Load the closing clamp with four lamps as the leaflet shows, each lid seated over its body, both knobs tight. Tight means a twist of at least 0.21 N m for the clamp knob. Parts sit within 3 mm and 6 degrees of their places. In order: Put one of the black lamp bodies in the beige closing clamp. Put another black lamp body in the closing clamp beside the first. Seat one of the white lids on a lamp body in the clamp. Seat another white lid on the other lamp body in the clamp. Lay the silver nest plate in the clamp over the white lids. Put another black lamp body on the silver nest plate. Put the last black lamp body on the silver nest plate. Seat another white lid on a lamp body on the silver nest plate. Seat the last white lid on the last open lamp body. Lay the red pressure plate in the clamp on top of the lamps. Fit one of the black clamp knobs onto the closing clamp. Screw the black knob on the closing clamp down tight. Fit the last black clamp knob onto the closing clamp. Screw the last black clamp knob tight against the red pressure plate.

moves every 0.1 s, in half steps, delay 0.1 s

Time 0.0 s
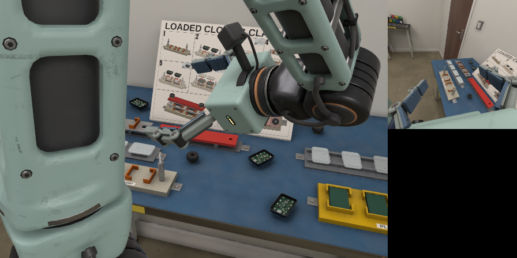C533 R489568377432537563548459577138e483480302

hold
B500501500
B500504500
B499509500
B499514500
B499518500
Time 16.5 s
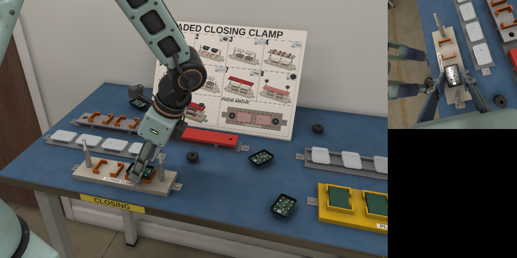C533 R466628406461591511527500596044e452493366

hold
hold
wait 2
R500488500
R505474497500502500500
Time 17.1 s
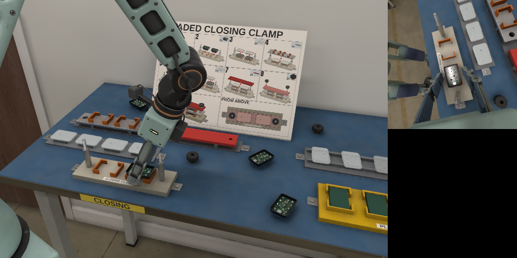C533 R466628406460591511527500596059e452493366

R526460491499518502500
R553454482501536504500
R583458469503558505500
R607466459504576507500
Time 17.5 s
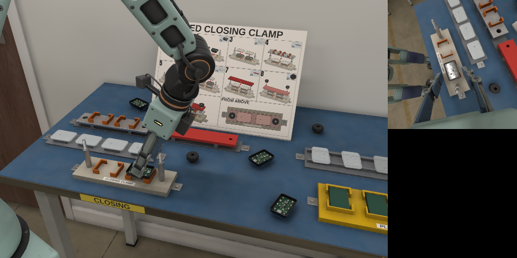C533 R472620404461591516540501592059e450490361

R618476456506584508500
R620486457507586504500
R615494460508584502500
R616498458508584502500
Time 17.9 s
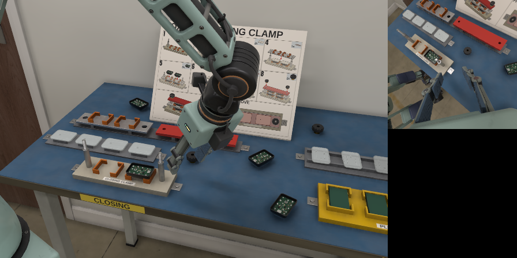C533 R497614395475588540586501552058e454490353

R618504458508586502500
R615510462509586498500
R607516466507580496500
R600522468507574498500
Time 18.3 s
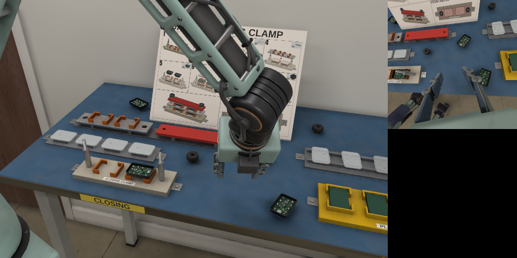C533 R522615386505585553599501489059e459491350

R584528476505562497500
R561532484504546495500
R534528491501528496500
R514522496499512498500
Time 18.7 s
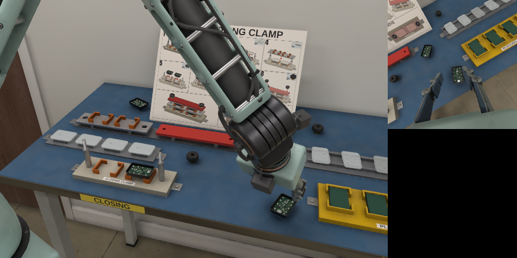C533 R541621380530582548583501445059e465495350

R504512501
hold
hold
R499500502
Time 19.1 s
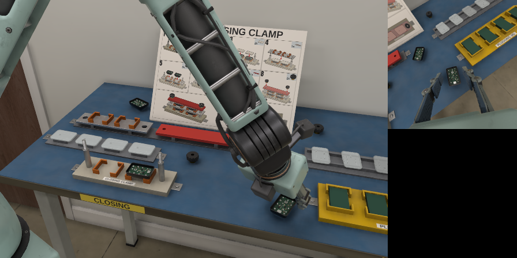C533 R543624380534582546580500440059e466496351

hold
R499500502
R501500502
R501500502
hold
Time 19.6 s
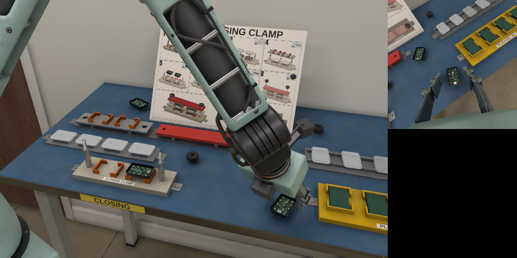C533 R543624380534582546580500441058e466496351

hold
R498508499502502501500
R496516499
R498526499
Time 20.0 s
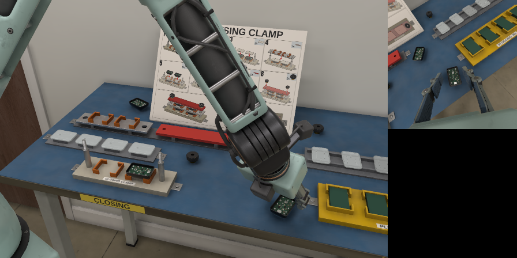C533 R543625380534582546580501440059e467496351

R500530500
R500526500
R500516500500500500473
R500508500
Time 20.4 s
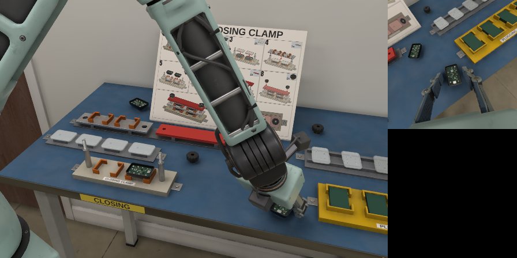C533 R542631380534582546580501440059e471499351

hold
R500500500
hold
hold
